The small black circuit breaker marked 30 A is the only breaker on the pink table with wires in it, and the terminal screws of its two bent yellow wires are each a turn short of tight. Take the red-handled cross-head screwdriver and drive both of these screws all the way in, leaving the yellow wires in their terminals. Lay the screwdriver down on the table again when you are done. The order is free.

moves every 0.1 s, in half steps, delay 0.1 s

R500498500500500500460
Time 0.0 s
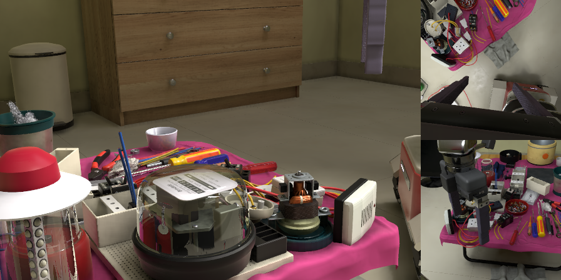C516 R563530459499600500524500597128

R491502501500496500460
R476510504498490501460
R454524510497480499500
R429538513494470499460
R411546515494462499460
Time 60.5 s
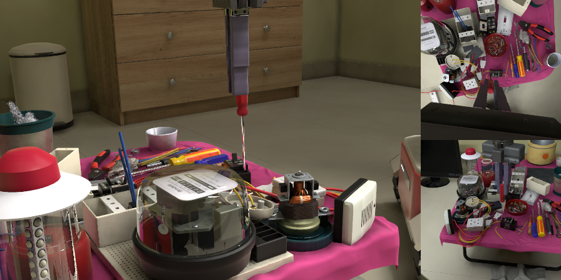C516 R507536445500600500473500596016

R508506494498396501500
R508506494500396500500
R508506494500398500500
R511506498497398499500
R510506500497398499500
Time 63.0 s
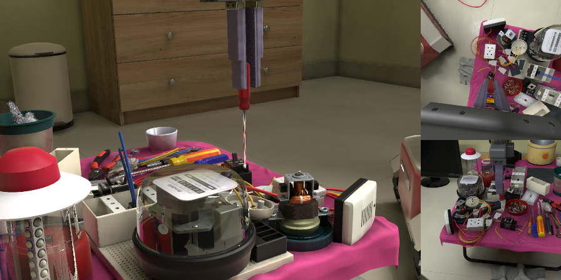C516 R510534443500600500413500451016

R493496497501598502500
R493496500501598502500
R493496500500600500500
R492498503500602500500
R495498503500602500500
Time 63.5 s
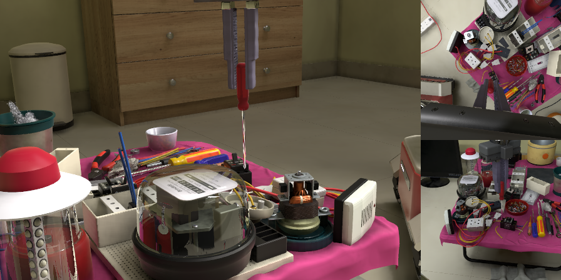C516 R508534443500600500407500537016

R496498505500602500500
R496496505502602499500
R497498507502604499500
R497498507501604502500
R497498507501604502500
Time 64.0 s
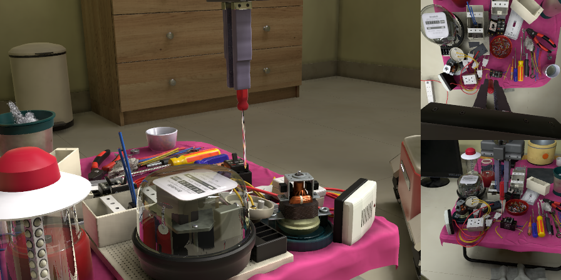C516 R508534445500600500473500596016

R500496507500602500500
R503498508500602500500
R503496508500600500500
R505496507500600500500
R506496505500598500500
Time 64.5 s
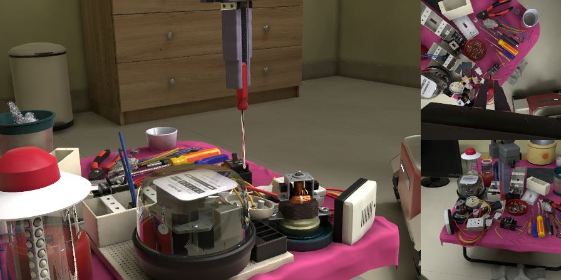C516 R508534446500600500560500580016

R505498504500598500500
R504496502502598499500
R507498503502600499500
R508498502501600502500
R507496500501598502500
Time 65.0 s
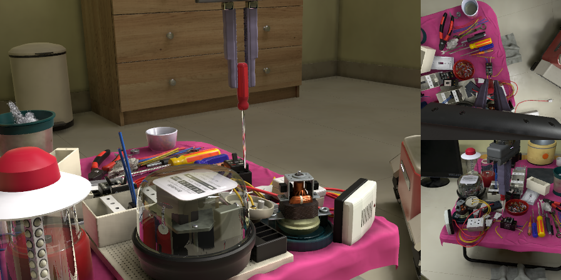C516 R509534447500600500600500504016

R508496497501598502500
R508500497500598500500
R508502497500596500500
R503500498500568500500
R503498498
